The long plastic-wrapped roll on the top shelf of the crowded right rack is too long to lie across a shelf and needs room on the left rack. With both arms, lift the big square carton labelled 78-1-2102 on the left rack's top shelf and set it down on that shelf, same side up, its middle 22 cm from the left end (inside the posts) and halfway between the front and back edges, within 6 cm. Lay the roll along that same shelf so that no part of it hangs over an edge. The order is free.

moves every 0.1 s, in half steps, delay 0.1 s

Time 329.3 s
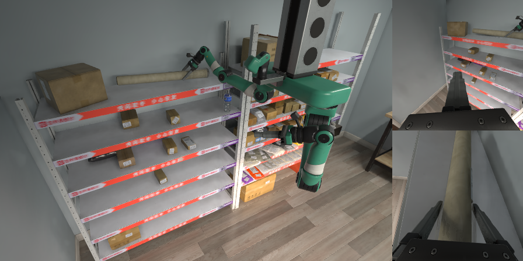C532 R468631653430572499473475593074e549621621 L560628444415526545544492589000e615671417

hold
hold
hold
hold
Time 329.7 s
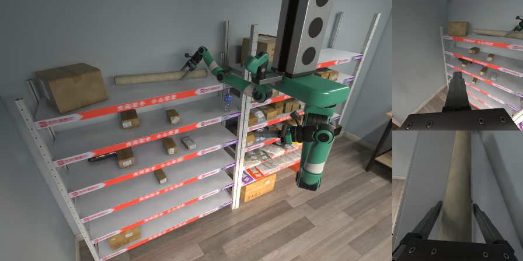C532 R466631652430572498472476593074e546620622 L560628444414526544543492590000e616671419

R504500502500494504500
R508506504500490504500
R512514508500484502500
R512518508500482500500
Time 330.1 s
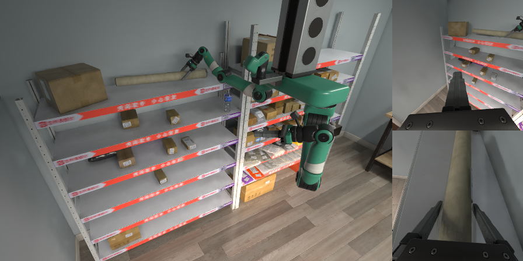C532 R467632653430571495468475592074e547621622 L560628444414526544543492590000e616671419

R512522510500482500500
R508524508500486502500
R506526506500492502500
R502528504
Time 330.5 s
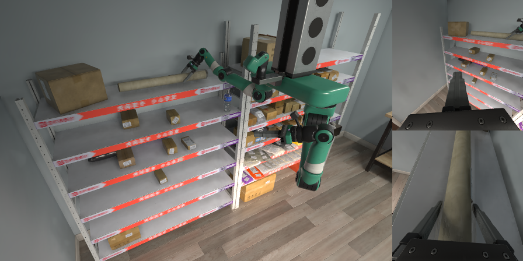C532 R469636654432572488459475588073e549619624 L560628444414526544543492590000e616671419

R500522504
R498516502498500502500
hold
R498502500
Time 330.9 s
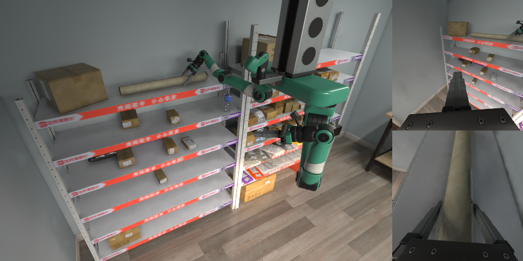C532 R470640654433573488458475587073e548624625 L560628444414526544543492590000e616671419

hold
hold
R498506500498498500510 L500500500500500500540
L500500500500500500540
L500500500500500500540
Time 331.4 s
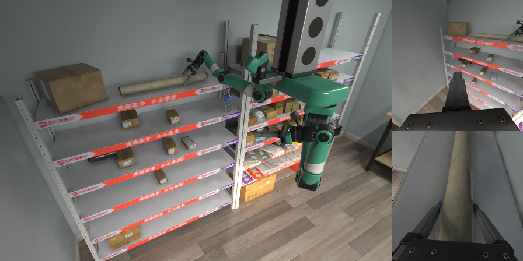C532 R469640654433573488458475587073e548624625 L560628444414526544543491590000e616671419

R500504500 L500500500500500500540
R502502500 L500500500500500500540
R504500500500498502500 L500500500500500500540
R508492502500498506500 L500500500500500500537
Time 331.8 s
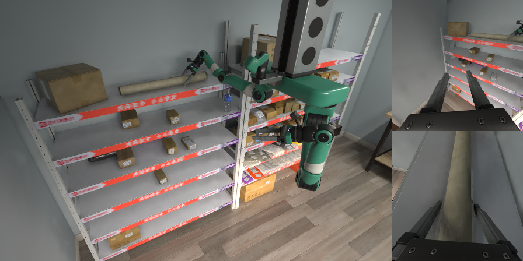C532 R470640654433573488458476587080e549623625 L560628444414526544543491590051e616671419

R516480504502494512500
R530462504504492522500
R544444500506488532500
R558432495508486538500
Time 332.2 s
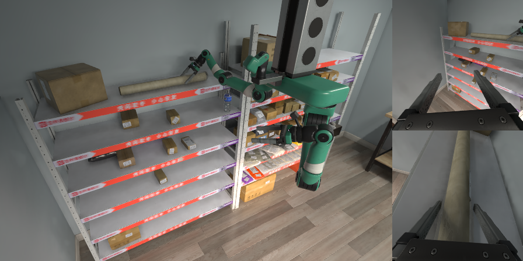C532 R473637655428568487457471585080e550627627 L560628444414526544543491590080e616671419

R568426491508484540500
R576422485508484540500
R580422481508484540500
R574428479506484536500
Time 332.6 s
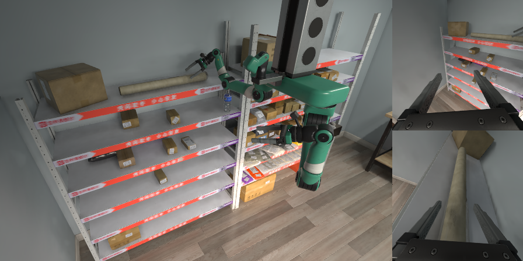C532 R484624653416551485459456580080e557638633 L560628444414526544543491590080e616671419

R564440481506486530500
R542460486
R522480492500494510500
hold
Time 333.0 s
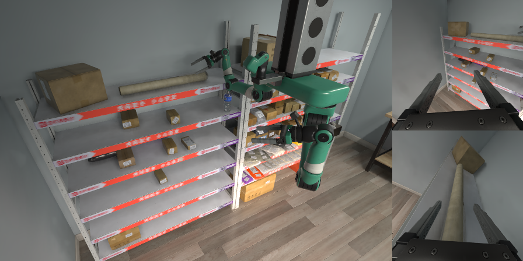C532 R493615650410539481461447576080e564643637 L560628444414526544543491590080e616671419

hold
hold
hold
hold
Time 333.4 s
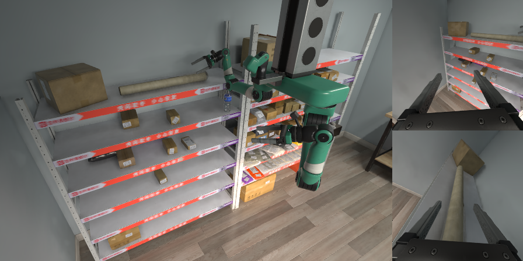C532 R494615650410537480461447576080e565643638 L560628444414526544543491590080e616671419

hold
hold
hold
hold
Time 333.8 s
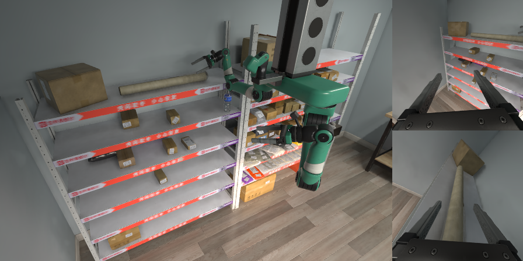C532 R494615650410537480461447576080e565643638 L560628444414526544543491590080e616671419

hold
hold
hold
hold
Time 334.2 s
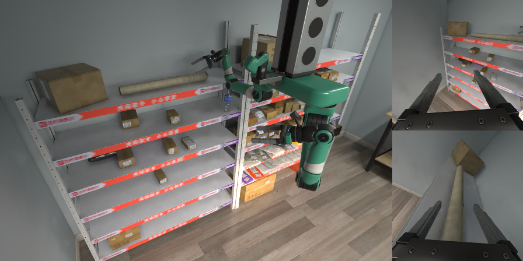C532 R494615650410537480461447576080e565643638 L560628444414526544543491590080e616671419

done
